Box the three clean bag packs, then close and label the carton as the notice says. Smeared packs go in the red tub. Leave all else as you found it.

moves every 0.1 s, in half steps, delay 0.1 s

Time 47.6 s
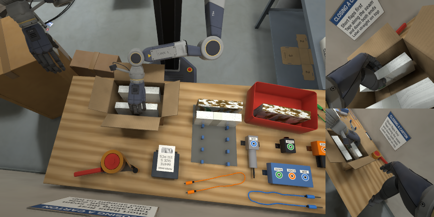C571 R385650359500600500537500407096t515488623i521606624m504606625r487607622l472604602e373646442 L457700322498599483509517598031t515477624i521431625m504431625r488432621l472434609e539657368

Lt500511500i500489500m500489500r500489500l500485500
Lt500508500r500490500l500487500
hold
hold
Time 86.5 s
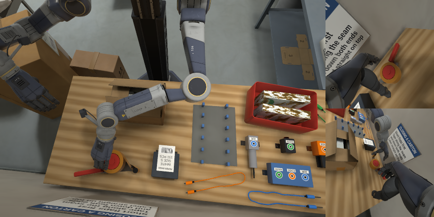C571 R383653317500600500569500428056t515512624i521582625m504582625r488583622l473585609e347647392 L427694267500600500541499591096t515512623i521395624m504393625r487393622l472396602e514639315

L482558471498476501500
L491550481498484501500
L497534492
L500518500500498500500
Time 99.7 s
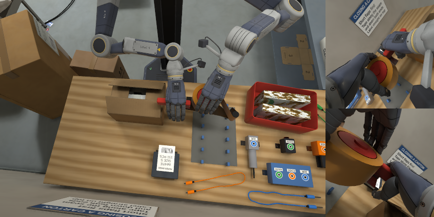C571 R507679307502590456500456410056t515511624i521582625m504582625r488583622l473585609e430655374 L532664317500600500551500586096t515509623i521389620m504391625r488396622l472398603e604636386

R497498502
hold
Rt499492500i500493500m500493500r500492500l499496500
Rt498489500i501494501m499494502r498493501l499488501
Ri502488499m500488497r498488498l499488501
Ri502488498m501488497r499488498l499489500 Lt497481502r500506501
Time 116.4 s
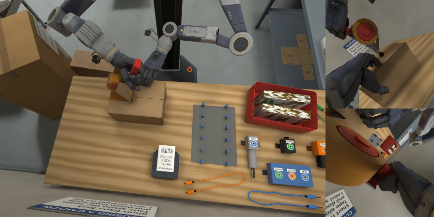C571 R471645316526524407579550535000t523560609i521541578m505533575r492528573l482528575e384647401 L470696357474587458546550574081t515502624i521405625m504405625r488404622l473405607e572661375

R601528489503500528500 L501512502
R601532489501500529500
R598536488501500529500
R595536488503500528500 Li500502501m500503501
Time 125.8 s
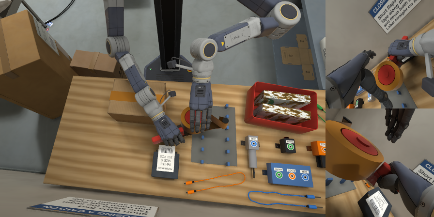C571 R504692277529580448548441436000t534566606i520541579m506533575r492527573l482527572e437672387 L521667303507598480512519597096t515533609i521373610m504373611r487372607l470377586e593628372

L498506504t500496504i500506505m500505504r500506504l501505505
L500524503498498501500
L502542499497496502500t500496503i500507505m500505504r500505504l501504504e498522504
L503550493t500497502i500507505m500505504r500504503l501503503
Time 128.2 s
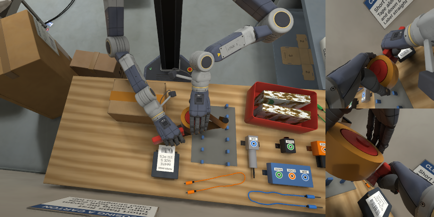C571 R504692277528580448549441436000t534565606i520541579m506533575r492527573l482527573e437671387 L521680301506598479510521597096t515508624i521386619m504390624r488395622l473399604e592635374

Lr500504501
hold
hold
R498496504500500500500t499507495i500498496m500500497r500500498l501500498 Lt501465504i499522507m500513502r500501500
R498492504t500501499i500499499m500500499r500500499l500500499
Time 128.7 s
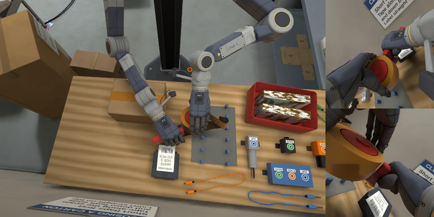C571 R505692277528580448549441436000t534565606i520541579m506533575r492527573l482527573e437671387 L521680300506597478510521597096t515511623i521385620m504390625r487397622l473402606e592635374

R493480515t500499500i500501500m500501500r500501500l499500500e504508509
R489464525t500499500i500501500m500502500r499502501l499501501e508518521
R486448535502500496500t500499500i500502500m500503500l499501501e507522527 Li500521507r500502500
R485434541t499490505i501503508m500507510r498506510l498506510e507522527
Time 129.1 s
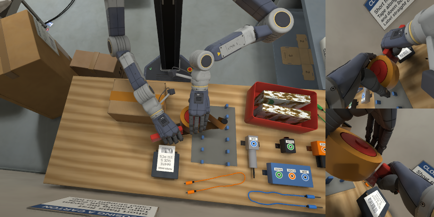C571 R502688280526581448550442435000t533559609i520542584m505534579r492528575l480528575e439675391 L521679301505597477512522597096t512512623i522385620m505391625r487397622l473402606e593635374

R486428542t497470513i502517531m499525533r496533537l494536533e504518522 L506508498503496498500r500503501
R485428541t490460512i501538537m499539539r496552542l493556532
R477444539500490490500t483455507i501541526m499542532r498541528l496543519
R459474535503482493500t487464499i498531508m500523512r500521510l497532500
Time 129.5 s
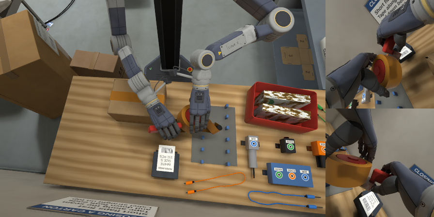C571 R498676287529580448550441437042t522516625i522577624m504571621r487574619l473577610e438678395 L522681301505597477512522597096t513508624i523387620m504395626r487399623l473402606e593636374

R440488536505474496500t490485499i499508501m500510504r500507502l499511499 Lt500468503i498520506m500509501
R426484544508468497500t498504500i500497500r500505501l500503500 Lt499469503i498518505m502511501r501502500
R418476550508466497500t501512501m500502501l501496501e444490504
R414472555507466500500m500501500r500502501e443484499
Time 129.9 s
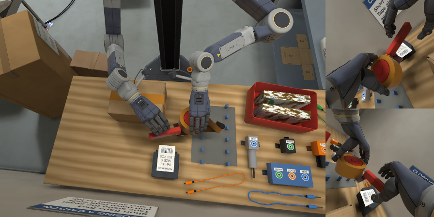C571 R483672296541582459562442446060t514507624i521583625m504581625r488581621l472586609e427678397 L521681301506598479511520597096t512507624i523388621m503394626r487399623l473402605e592635374

R413472558510468503500m500501500r500501501 Lt500469503
R415472557512470506500r500501500
R418474557514476509500t500501500
R422474556515480511500
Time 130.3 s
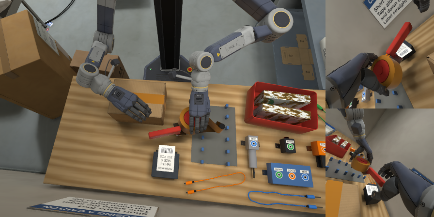C571 R467666307545585472573447457056t515511624i521582625m504582625r488582622l473585609e419675397 L521681301506598479510520597096t511507624i524389621m503394626r488399622l473402605e592635373

R426472558516484515500 L500496503
R429472559516490518500 Lt500469503i497517505m502512501r500503500
R430472561517496520500
R431474562517500520500
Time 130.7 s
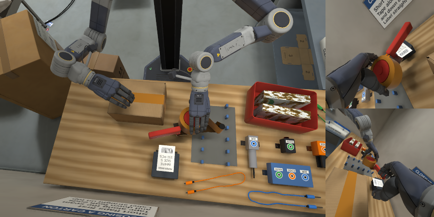C571 R451661320537592485582460459056t515511624i521582625m504582625r488583621l473585609e410670397 L521681301506598479511520597096t510507624i524389621m504394626r487400622l473402605e592635373

R433474564516504523500
R434476565516510525500
R434478565513514525500e440470529
R434482565512518523500e422460549
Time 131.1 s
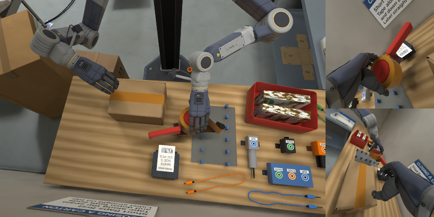C571 R436655334520598495585480451056t515511624i521582625m504582625r488583621l473585609e401666399 L521681301506598479511520597096t510507624i524388621m504394626r487400622l473401605e592635373

R434486565511522522500e423458564
R437488566509522519500e428458572
R442492559505522514500e443462571
R452494547503518510500e455466567 Lt500470503i497516505m503512501
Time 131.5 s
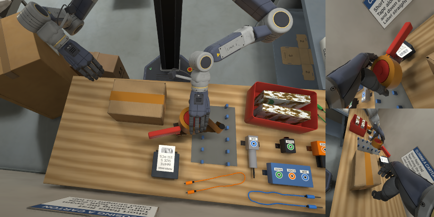C571 R419653350504600499576497436056t515511624i521582625m504582625r488583621l473585609e382656417 L521681301506598479511520597096t510507624i524388621m504394626r487400622l473401605e592636373

R468496531500512507500e471474548
R483498517501508504500e486484528
R494500509e494492509
hold
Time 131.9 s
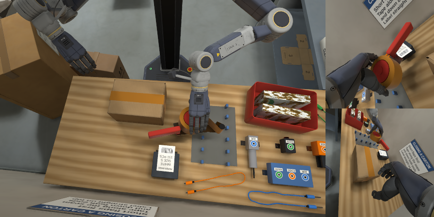C571 R414653354500600500572500431056t515511624i521582625m504582625r488583621l473585609e378652425 L521681301506598479511521597096t509507624i524388621m504393626r487400622l473401605e592635373

hold
L500492503
L489486498501498502500
L475476493504498502500
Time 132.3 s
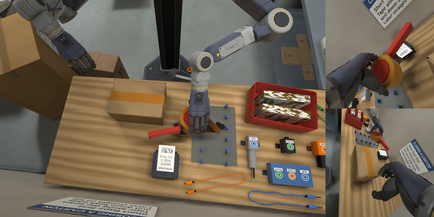C571 R414653354500600500572500431056t515511624i521582625m504582625r488583621l473585609e377652425 L521680300506598479510520597096t509507624i524388621m504393626r487400622l473401605e592635373

L459464488507496503500e460474465
R500498503 L447452484508492504500e444468457
L441446483508492504500i496515504e437468457
L442448485508492504500e436470463
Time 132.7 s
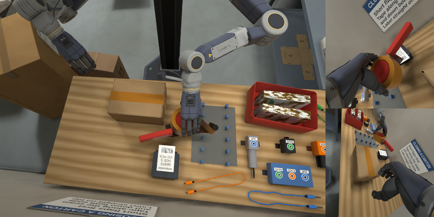C571 R414653354500600500572500431056t515511624i521582625m504582625r488583621l473585609e378652425 L511673297505599485506515599096t509507624i524388621m504393626r487400622l473401605e584631366

L452456488508494504500e444472471
L467468492505496504500
L482480496502496503500
L492486499
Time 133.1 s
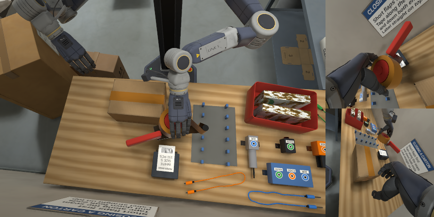C571 R414653354500600500572500431056t515511624i521582625m504582625r488583621l473585609e377652425 L501665294503600491501509600096t509507624i523388621m504393626r487400622l473400605e571625360

hold
hold
hold
Lt502471503m503513501r500503501
hold
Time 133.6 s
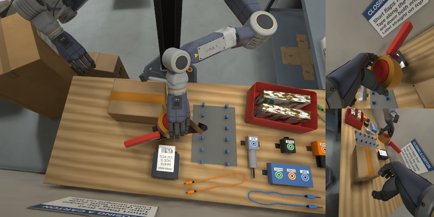C571 R414652354500600500572500431056t515511624i521582625m504582625r488583621l473585609e377652425 L500664294503600491500509600096t509507624i523388621m504393626r487400622l473400605e570624359

R504500502 L504496502
L506496501i496514504r501505501
R504498502
hold
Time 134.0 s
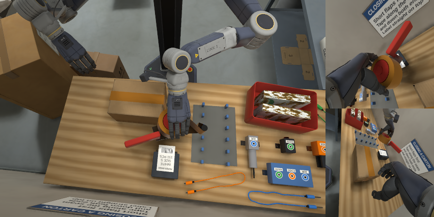C571 R414653354500600500572500431056t515511624i521582625m504582625r488583621l473585609e378652425 L501664294503600491500509600096t510507624i523388621m505393626r487400623l473400605e571624360

L502496503500500500500
hold
B506497495
B517491486
B529484476
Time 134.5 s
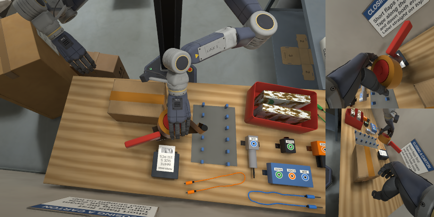C571 R414652354500600500572500430056t515511624i521582625m504582625r488583621l473585609e377652425 L500664294503600491501509600096t510507624i523388621m505393626r487400623l473400605e570624358

B538479469
B543476464
B546474461
Lt500472503r501504501 B545474462
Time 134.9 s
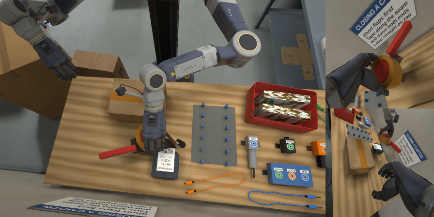C571 R395653346500600500565500424056t515511624i521582625m504582625r488583621l473585609e365652420 L476665278502600491510508599096t510507624i523388621m505393626r487401623l473400605e551625338

B540477466
B532482472
B523488479
B512494489
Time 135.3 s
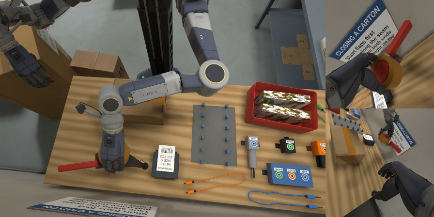C571 R372653341500600500557500418056t515511624i521582625m504582625r488583621l473585609e351652418 L445665265502600491520508598096t510507624i523388621m505393626r487400623l473400605e527624315

hold
hold
hold
hold
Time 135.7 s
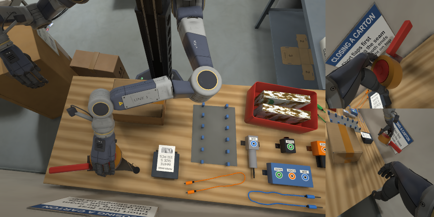C571 R370652341500600500555500417056t515511624i521582625m504582625r488583621l473585609e349652418 L441664264501600491522509597096t510507624i523388621m505393626r487400623l473400605e523624312

hold
hold
hold
hold
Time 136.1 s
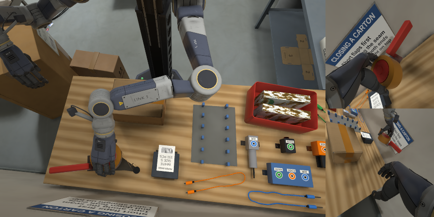C571 R369653340500600500555500417056t515511624i521582625m504582625r488583621l473585609e348652418 L440665263502600491522508597096t510507624i523388621m505393626r487400623l473400605e523624312

Lt499472503i496513504m502514501r501503501
hold
L497508502500502500500
L491526501501504502500
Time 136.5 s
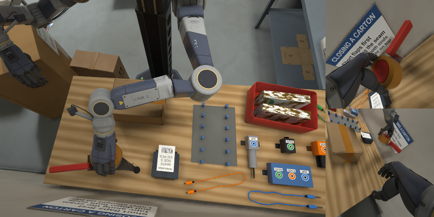C571 R369652341500600500555500417056t515511624i521582625m504582625r488583621l473585609e348652418 L441664263502600491522509597096t509507624i523388621m505393626r487400623l473400605e523624312

L485548503503504500500
L481564504504504502500
L475576503504502502500e474532504
L474580502504496502500e465532506
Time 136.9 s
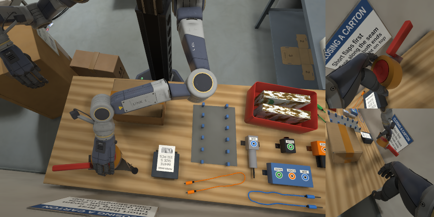C571 R369653340500600500555500417056t515511624i521582625m504582625r488583621l473585609e348652418 L437675263501600493525506597096t509507624i523388621m505393626r487400623l473400605e520630313

L473580500504494502500e459536508
L473582500504492502500e455536510
L474582499504490502500t502472503i496512504r501503500e452534512
L475580496504492502500e449532515
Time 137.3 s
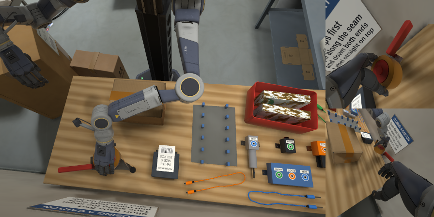C571 R369653340500600500555500417056t515511624i521582625m504582625r488583621l473585609e348652418 L430694263501600497521502598096t509507624i523388621m505393626r487400623l473400605e512637314

L480578497503494500500e453530517
L489572498501496502500e463530517
L497562500t500473503r500504501e476526515
L501548502
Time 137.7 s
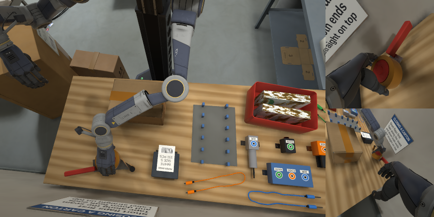C571 R369653340500600500555500417056t515511624i521582625m504582625r488583621l473585609e348652418 L425714262501600501516499599096t510506624i523388621m505393626r487400623l473400605e501646319

L504532502
L504518502
L504514502
hold
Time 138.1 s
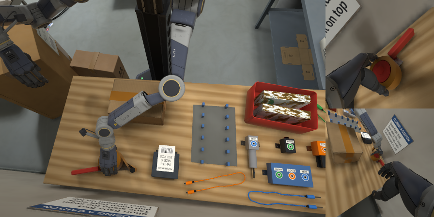C571 R369652341500600500555500417056t515511624i521582625m504582625r488583621l473585609e348652418 L425719262500600499516501599096t510507624i522388621m505393625r486401623l473400605e500648320

hold
L502498499500500500500
hold
L503500500
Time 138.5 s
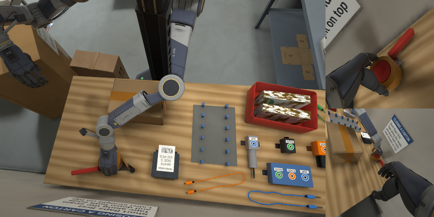C571 R369653341500600500555500417056t515511624i521582625m504582625r488583621l473585609e348652417 L425719262500600497516503599096t509507624i522388621m505393625r486401623l473400605e500648320

hold
Lt500473503i498511504m502515502r501502500
hold
hold
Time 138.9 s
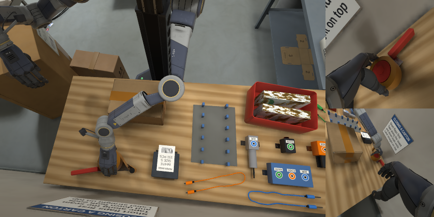C571 R369653341500600500555500417056t515511624i521582625m504582625r488583621l473585609e348652418 L425719262500600497516503599096t509507624i522388621m505393625r486401623l473400605e500648320

hold
L503496500500500500500
Lr501504501
hold
hold
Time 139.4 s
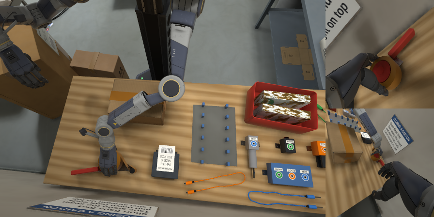C571 R369653340500600500555500417056t515511624i521582625m504582625r488583621l473585609e348652418 L425719262501600497516503599096t509507624i523388621m505393626r487401623l473400605e500648320

hold
Lt502474503i497511503m501516501r501502500
L503496500498500501500
hold
hold
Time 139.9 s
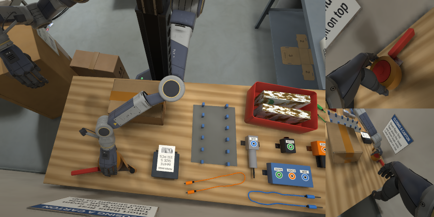C571 R369653340500600500555500417056t515511624i521582625m504582625r488583621l473585609e348652418 L425719261500600497516503599096t510506624i523388621m505393626r487400623l473400605e500648320

Lr501504501
Rt500505500i500495500m500495500r500495500l500496500 L502500503503500500500t500482503i498507503m501511502r501503500
L502506503504500499500t500495501i499502501m500503501r500501500l500499500
Rt500505500i500495500r500495500l500497500 L505512504506500501500t500501500i500499500m500499500r500499500
Rt500505500m500499500l500498500 L507514503t500501500i500498499m500498499r500498500l500498499
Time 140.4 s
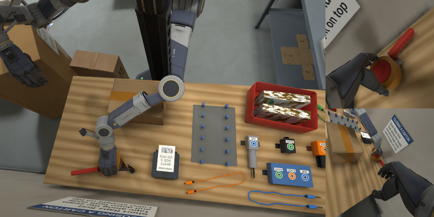C571 R369652341500600500555500417049t515515624i521578625m504578625r488579621l473581610e348652418 L425719262501600498516502599096t510507624i523387621m504392626r487401623l473400605e500648320

Rt501513498i500494499m500497499 Lt500502500i500497498m500497498r500496499l500497499
Rt500503500i500498500m500499500 Lt500502499i500495496m500496497r500494498l500496498
Rt500497500i500501500 Lt502514493i499490491m500489492r501488494l500485489
Rt499493501 Lt505520488i498487488m500491493r501486492
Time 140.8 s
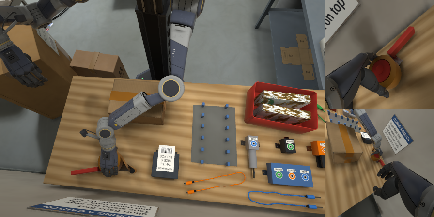C571 R369653340500600500555500417035t516524623i521573625m504575625r488577621l473580610e348652418 L425721262500600500516500599096t510511623i523383618m504389624r487396622l473398603e500648320

Lt506515492i499494494m500492494l500491492
Lt503505496i499501501r500491494l499496496
Lt501500500i500506505r500494497
Li500505505r500496498
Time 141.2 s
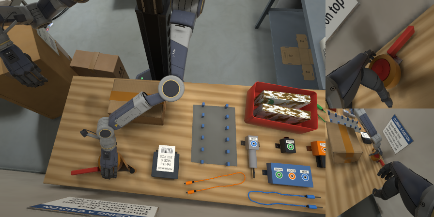C571 R369653341500600500555500417044t515517624i521576625m504576625r488577621l473579610e348652418 L425721262500600500516500599096t516529615i521374610m504379616r488382614l472384593e500648320

Lt498500499
Lt499500500i500501501
hold
L502498499t501500500
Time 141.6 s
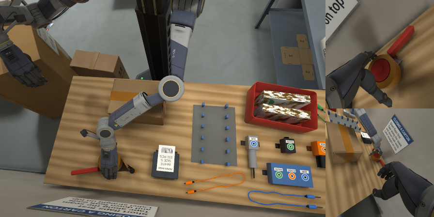C571 R369653340500600500555500417044t515517624i521576625m504576625r488577621l473579610e348652418 L425721262500600500516500599096t514528614i521379614m504378616r487378612l471382591e500648320

hold
L500498497
L502498496
hold
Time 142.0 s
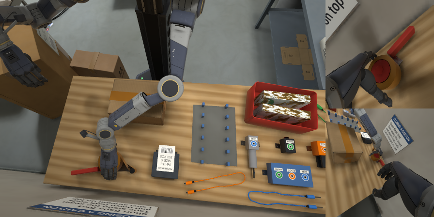C571 R369653340500600500555500417044t515517624i521576625m504576625r488577621l473579610e348652418 L425721261500600500516500599096t515528614i521378614m504378616r487378612l471382591e499648320

L503494500
L503476500
L503456500
L501436502
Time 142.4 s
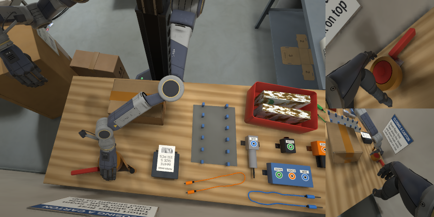C571 R369653340500600500555500417044t515517624i521576625m504576625r488577621l473579610e348652418 L425718261500600500516500599096t515528614i521378614m504378616r487378612l471382591e500647320

L503426500e510468483
L504436502e505468484
L502456503
L501478502
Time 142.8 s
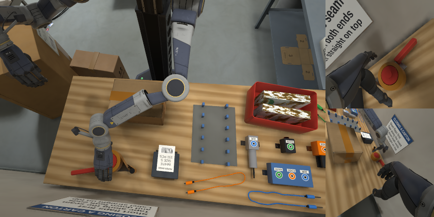C571 R369653340500600500555500417044t515517624i521576625m504576625r488577621l473579610e348652418 L425704261500600500516500599096t515528614i521378614m504378616r487378612l471382591e503642317

L503492500
hold
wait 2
Lt500498501i499503502m499509502r500502501
Lt501494505i496508506m499537501r499523505l500508507
